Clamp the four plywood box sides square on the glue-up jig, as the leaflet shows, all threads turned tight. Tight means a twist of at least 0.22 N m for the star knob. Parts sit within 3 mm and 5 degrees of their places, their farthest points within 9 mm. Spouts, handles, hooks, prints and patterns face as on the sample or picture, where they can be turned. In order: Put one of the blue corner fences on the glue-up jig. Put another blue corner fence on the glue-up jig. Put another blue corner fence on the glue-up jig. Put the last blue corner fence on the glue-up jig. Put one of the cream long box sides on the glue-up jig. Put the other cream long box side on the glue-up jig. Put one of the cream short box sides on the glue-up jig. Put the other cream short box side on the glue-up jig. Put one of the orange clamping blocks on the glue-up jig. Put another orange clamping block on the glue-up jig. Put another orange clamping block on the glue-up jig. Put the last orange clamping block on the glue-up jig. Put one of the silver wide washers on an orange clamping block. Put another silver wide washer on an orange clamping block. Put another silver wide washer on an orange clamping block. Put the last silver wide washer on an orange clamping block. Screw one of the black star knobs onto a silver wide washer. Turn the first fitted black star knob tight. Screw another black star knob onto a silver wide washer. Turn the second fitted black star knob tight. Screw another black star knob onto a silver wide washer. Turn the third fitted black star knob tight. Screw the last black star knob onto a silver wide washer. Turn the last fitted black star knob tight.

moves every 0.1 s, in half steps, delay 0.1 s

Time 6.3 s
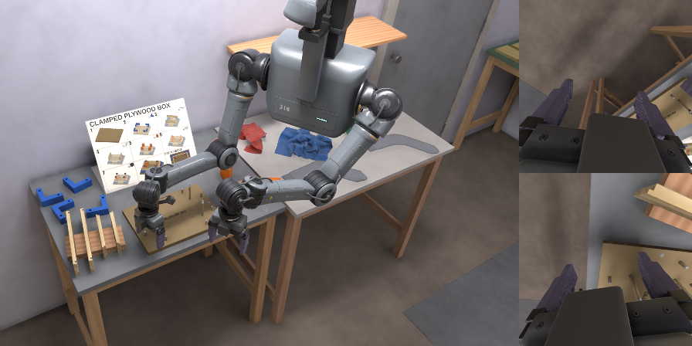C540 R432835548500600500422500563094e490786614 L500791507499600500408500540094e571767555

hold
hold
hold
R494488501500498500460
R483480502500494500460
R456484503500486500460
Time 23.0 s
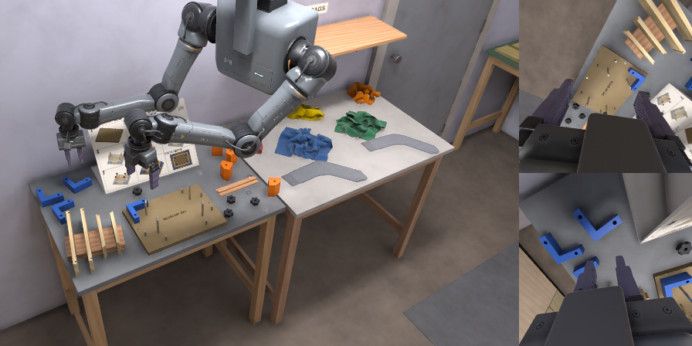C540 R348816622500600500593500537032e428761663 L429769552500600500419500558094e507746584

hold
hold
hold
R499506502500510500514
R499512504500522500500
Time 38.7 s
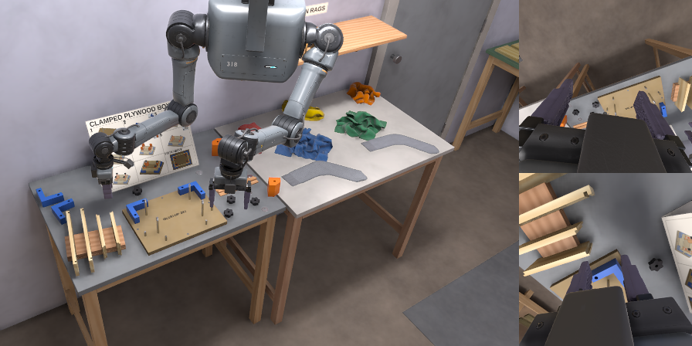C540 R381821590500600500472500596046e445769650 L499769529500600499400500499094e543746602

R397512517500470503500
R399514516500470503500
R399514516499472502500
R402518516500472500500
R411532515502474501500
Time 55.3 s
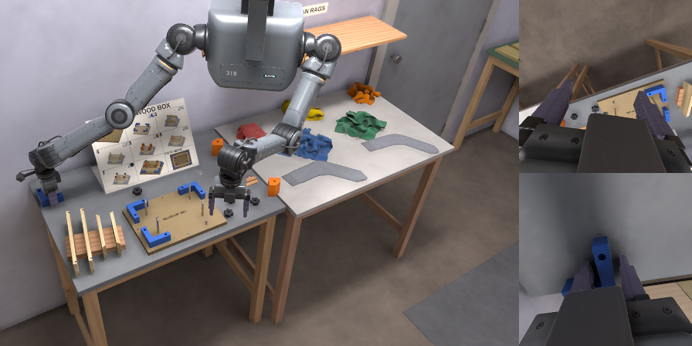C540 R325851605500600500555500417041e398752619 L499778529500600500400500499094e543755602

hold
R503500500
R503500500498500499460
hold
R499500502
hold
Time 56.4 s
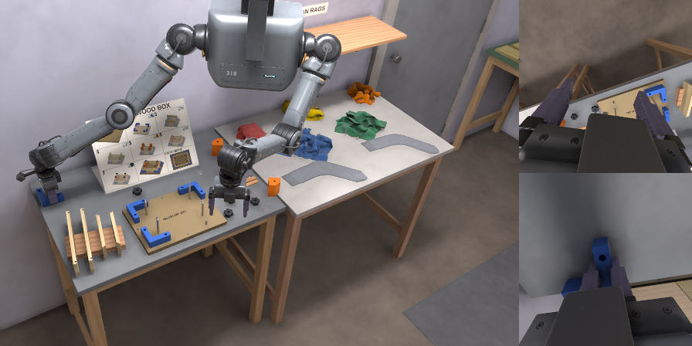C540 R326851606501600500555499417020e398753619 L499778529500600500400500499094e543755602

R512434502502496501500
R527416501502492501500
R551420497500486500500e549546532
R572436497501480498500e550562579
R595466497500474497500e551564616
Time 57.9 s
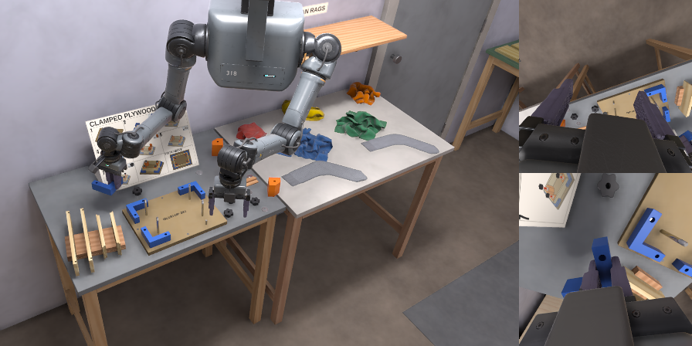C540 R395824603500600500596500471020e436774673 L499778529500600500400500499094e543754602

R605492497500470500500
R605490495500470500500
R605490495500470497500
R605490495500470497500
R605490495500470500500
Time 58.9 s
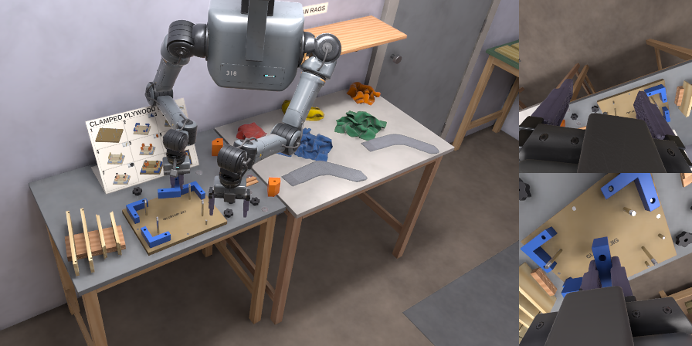C540 R454819601500600500596500528020e418768678 L499778529500600500400500499094e543755602

R603492493500470500500
R603500493501470498500
R597512494500472500500
R580536493500478500500
R555560493500484500500
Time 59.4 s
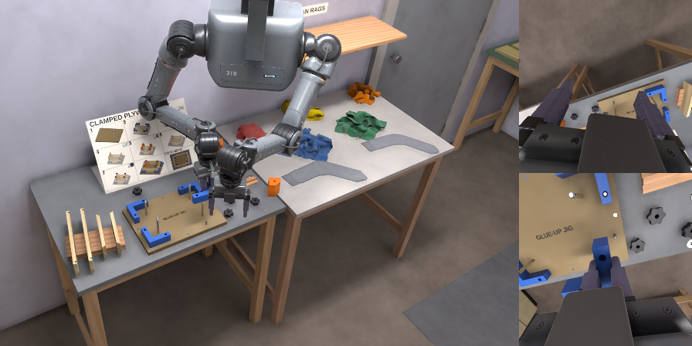C540 R479820600499600500586500550020e418771663 L499778529500600499400500499094e543755602

R532574495498490499500
R513576497
R501558498
R498536499
R498516499
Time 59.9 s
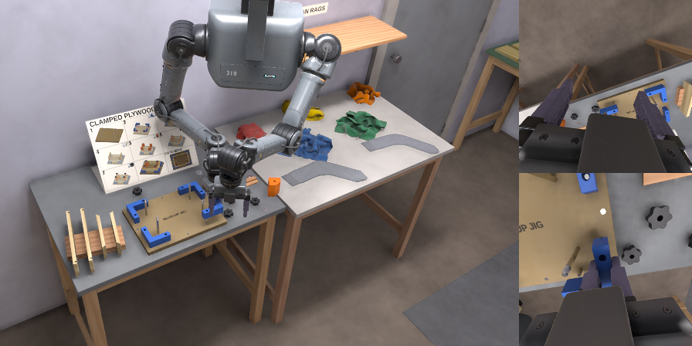C540 R485838600500600500583500556020e432775668 L499778529500600500400500499094e543755602

hold
R498500499
hold
hold
R500508500
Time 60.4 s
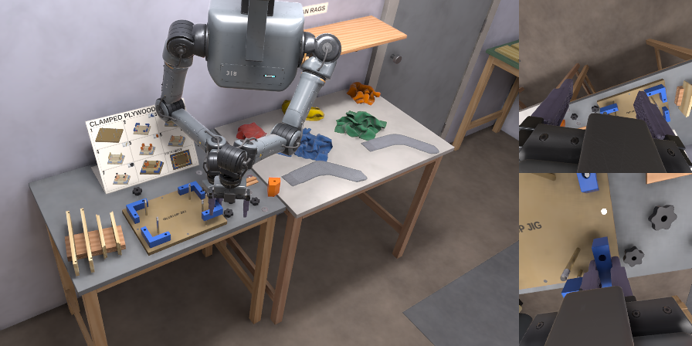C540 R485839600500600500583500556020e433775669 L499778529500600499400500499094e543755602

R500518500502498501500
R501526498
R500528497500500500500
R500526497
R501520498
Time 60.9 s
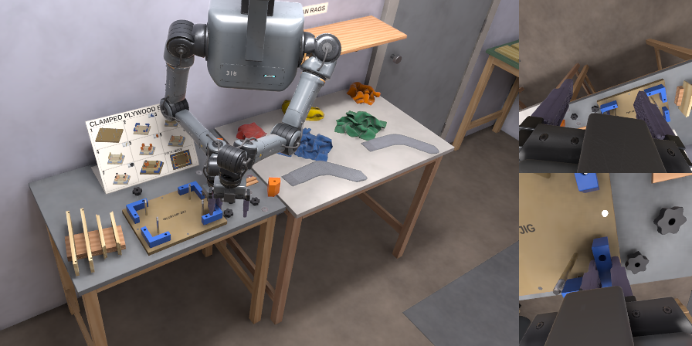C540 R485846600500600501583500556020e439775672 L499778529500600500400500499094e543755602

R501510498
hold
hold
R501502498
R501504498
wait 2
R501506498500500500512
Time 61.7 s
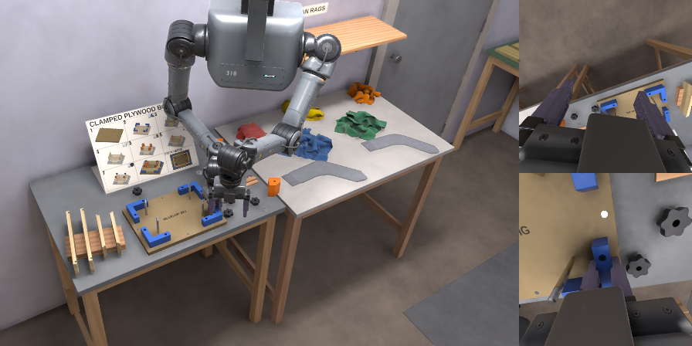C540 R485847600500600500583500556020e440775672 L498778529500600500400500499094e543755602

hold
hold
hold
hold
R500500500
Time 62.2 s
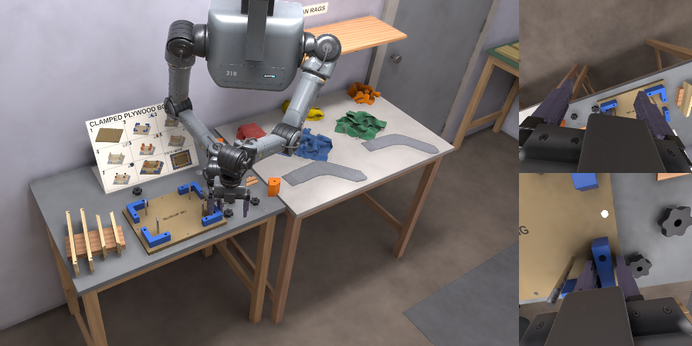C540 R485848599500600501583500556032e441775673 L499778529500600500400500499094e543755602

R497490500
R500474500
R501448498
R498422499
R488414496500500500506
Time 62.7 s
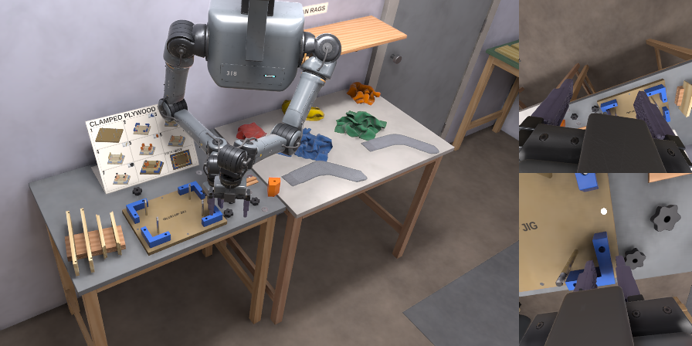C540 R485837599500600500583500556032e431775667 L499778529500600499400500499094e543755602

R476424488
R458446476502502501500
R435470460502506501500e501498508
R419488450500506500500e521502522
R414498451500504500500e527506514
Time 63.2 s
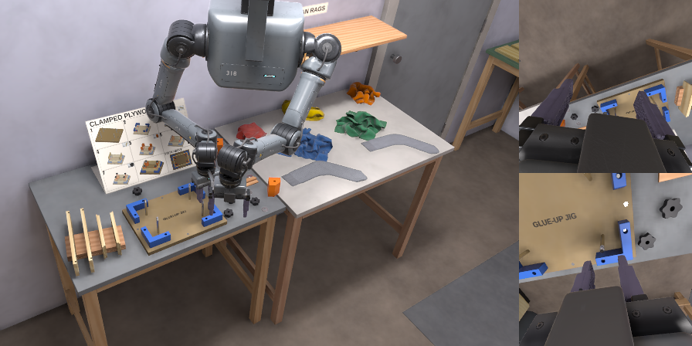C540 R471824591500600500585500553038e426774665 L499778529500600499400500499094e543754602

R411502448500504500500e528508500
R410502445500506500500e530508488
R412500444499506502500e528508479
R410500445499506502500
R410500445
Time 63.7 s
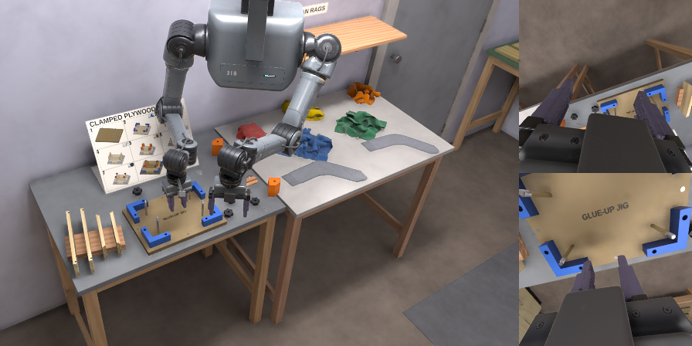C540 R446824576500600500587500549038e435776661 L499778529500600499400500499094e543754602

R412500447500504500500
R412500447499506502500
R410500445500506503500
R410500445500506503500
R410498445499506502500
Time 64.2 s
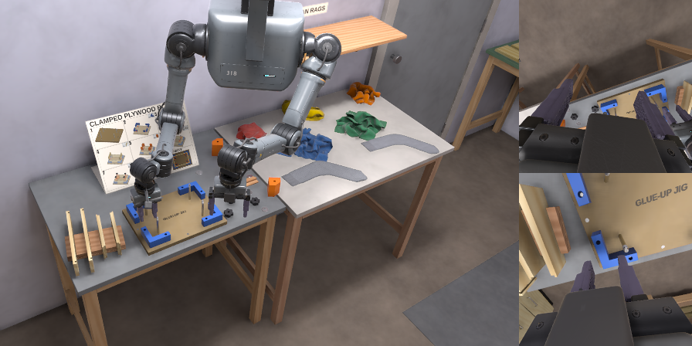C540 R422824561500600501590500545038e437777646 L499778529500600499400500499094e543755602

R412500447500506500500
R412500447500506500500
R412498447499504502500
R412498447499504502500
R412500447499506502500
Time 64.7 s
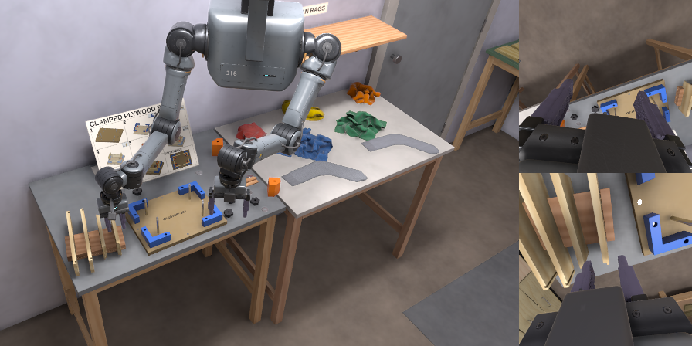C540 R400824548500600500591499541038e435774630 L499778529500600499400500499094e543755602

R415502449499506502500
R429516458499504502500
R450534470
R473540483499502502500
R488534493
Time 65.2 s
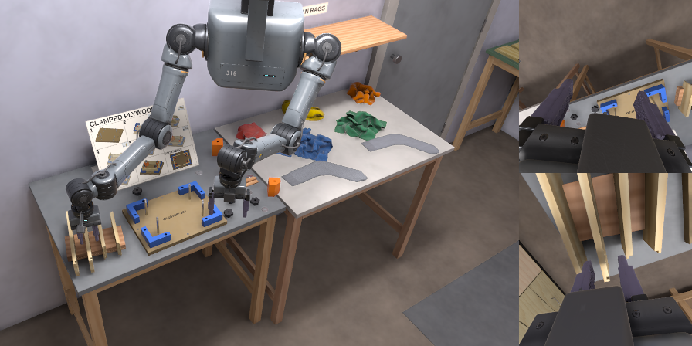C540 R381829536501600500593500537038e429765611 L498778529500600499400500499094e543755602

R496524499
hold
R500502500500500500500
hold
hold
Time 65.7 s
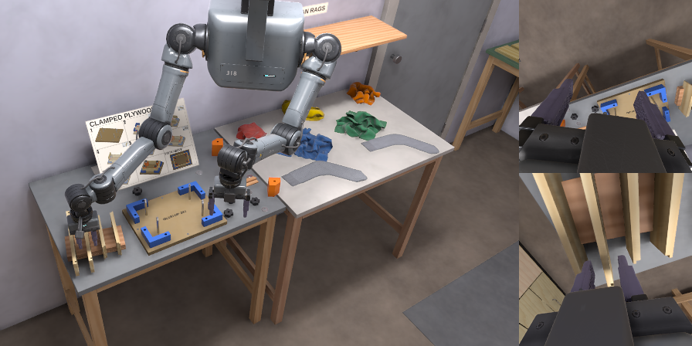C540 R380833536500600500593500536038e430764608 L499778529500600500400500499094e543754602

R499510502500500500494
R499520502
R499528502500498500500
R500530500
R502526501
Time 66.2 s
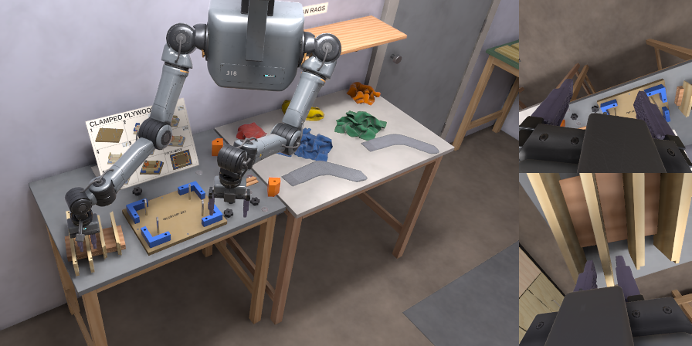C540 R380839536500600500593500537032e430763607 L499778529500600499400500499094e543754602

R500518500
R500510500
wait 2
R500500500500500500468
hold
R500500500
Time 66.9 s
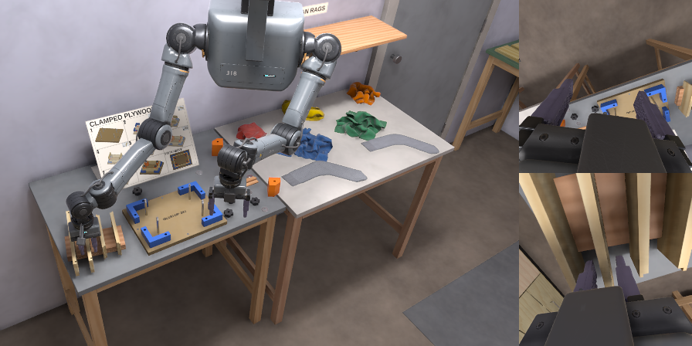C540 R380841536500600500593500537032e430762606 L499778529500600500400500499094e543754602

hold
hold
hold
R500498500
R500482500
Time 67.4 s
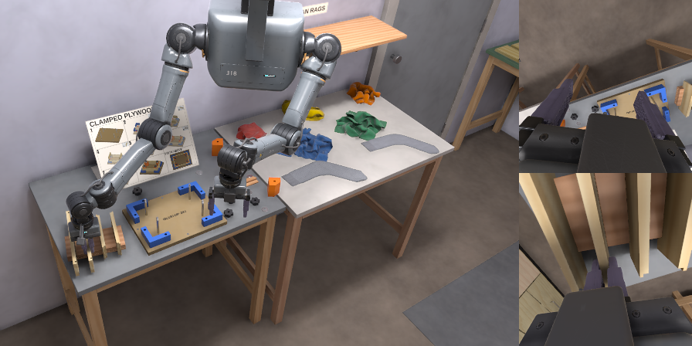C540 R380841536500600500593500537011e430762606 L499778529500600500400500499094e543754602

R500460500
R503432500502498501500
R512416504502494501500
R535430510500482500500
R559458517501472498500
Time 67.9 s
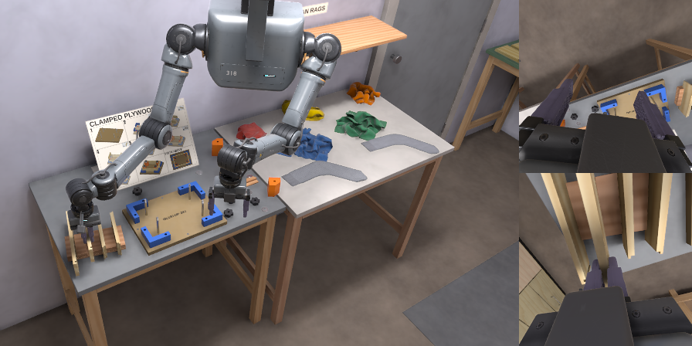C540 R384824537499600499590501543011e430766613 L498778529500600500400500499094e543754602

R584482524501460498500
R598494528500452500500
R604502530500448500500
R604502530503448500500
R604500527503448500500e533520555
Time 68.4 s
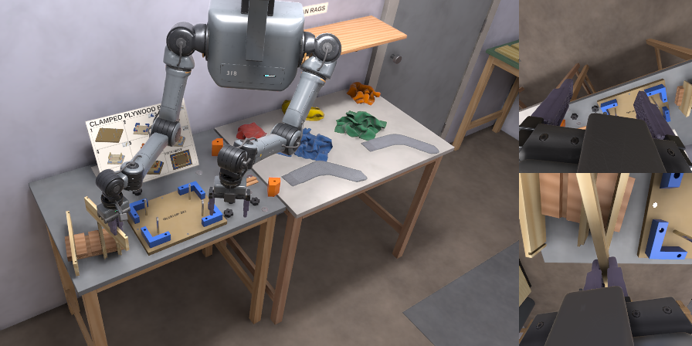C540 R410822545499600500563501578011e437774629 L499778529500600500400500499094e543754602

R603500529501448498500e533516552
R604500530498450499500e528512548
R604500530500450500500e523510544
R602500533502448501500e517508542
R598500538500448500500e513506544
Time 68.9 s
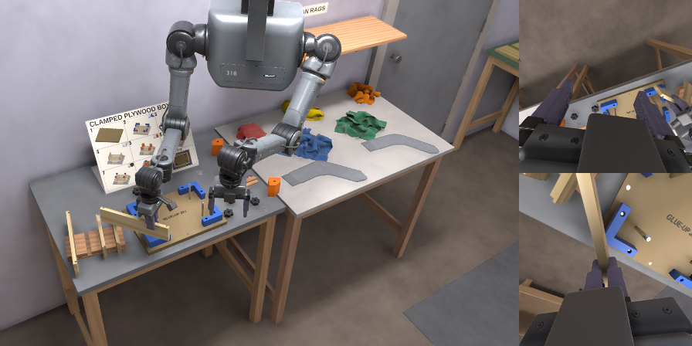C540 R439822553499600500518500598011e444778643 L499778529500600500400500499094e543755602

R593500550500448500500
R586500562499450502500
R576500572500450503500
R567500580500452503500
R559500583499454504500
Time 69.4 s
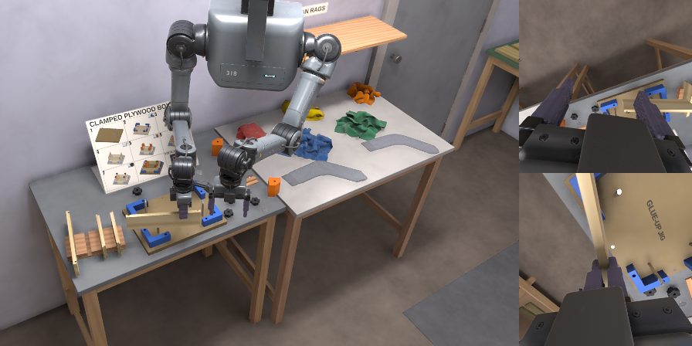C540 R461822571498600498470501595011e442778659 L499778529500600500400500499094e543755602

R551502583499458504500
R538510567500468503500
R529520547500476503500
R517526524500486500500
R504526508500496500500
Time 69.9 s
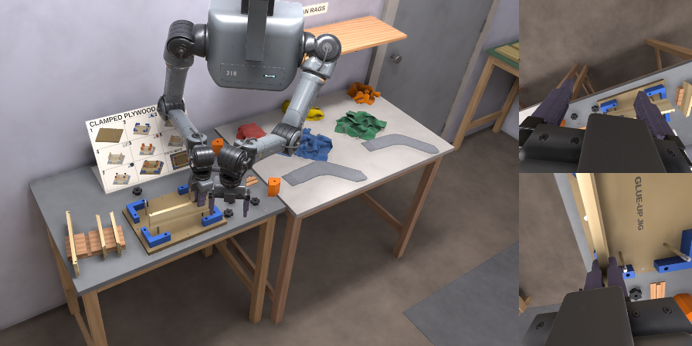C540 R471825587495600497445500583011e434775669 L499778529500600500400500499094e543755602

R502516501
hold
R498500499
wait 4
R500498497
hold
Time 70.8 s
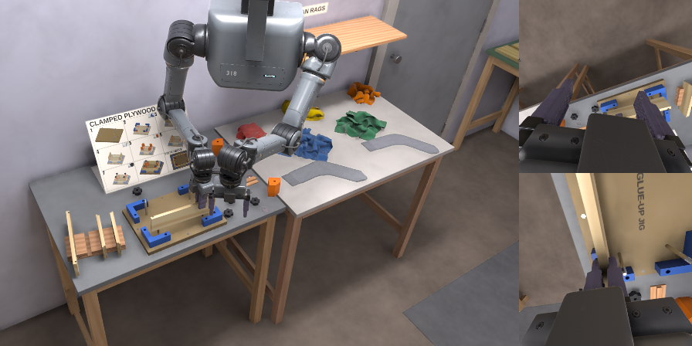C540 R471828587496600497444500583011e434775670 L499778529500600500400500499094e543755602

hold
hold
R500506500
R500512500
R500516500
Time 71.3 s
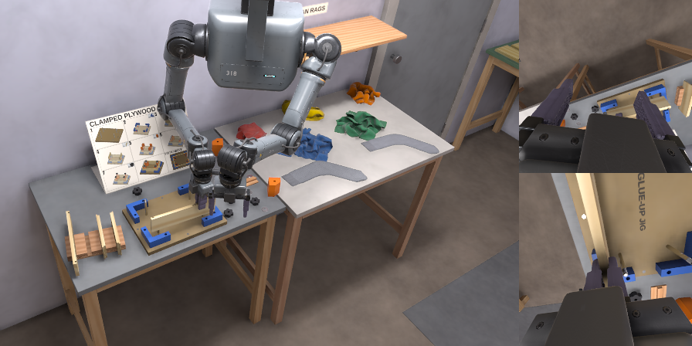C540 R471829587496600497444500583011e434775670 L499778529500600500400500499094e543755602

R499514502
R503510503
R505508504
R502510501501498498500
R500512500503498497500
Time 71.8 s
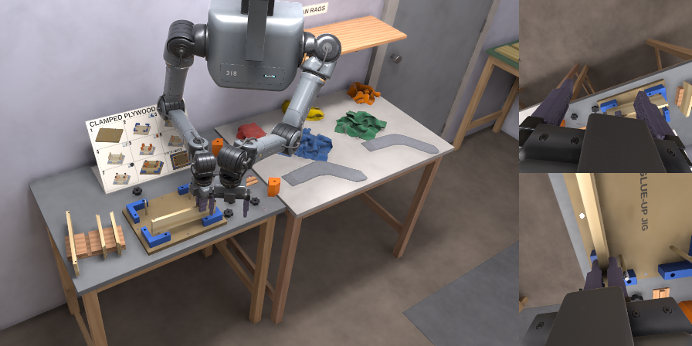C540 R472833587496600497444500583011e435775670 L498778529500600499400500499094e543755602

R501516498503500497500
R501522496504500495500
R501522493
R502516494501500498500
R501512496
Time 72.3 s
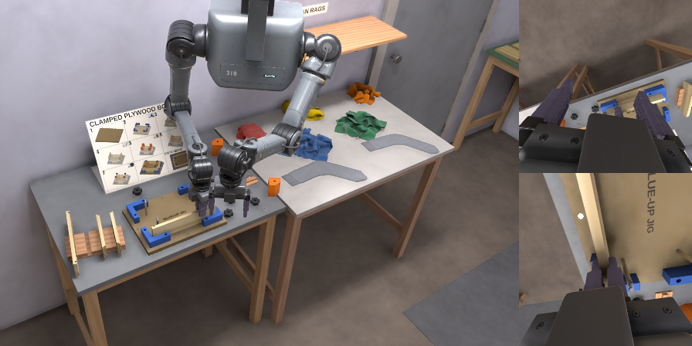C540 R472838586499600500444500583011e441776671 L499778529500600500400500499094e543755602

R500508497
hold
hold
R500502497498500499511
hold
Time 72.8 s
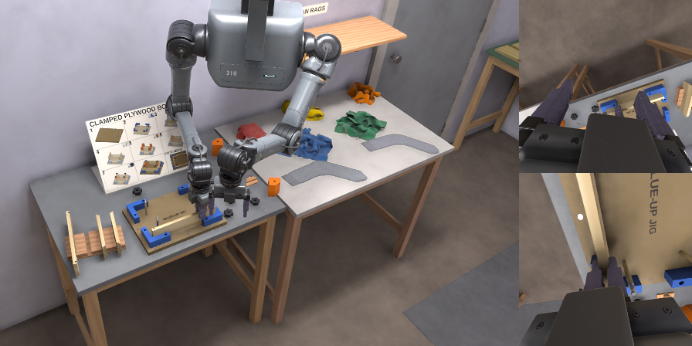C540 R472839586500600501444500583011e443776671 L498778529500600500400500499094e543755602

hold
hold
hold
hold
R500496500
R499480502
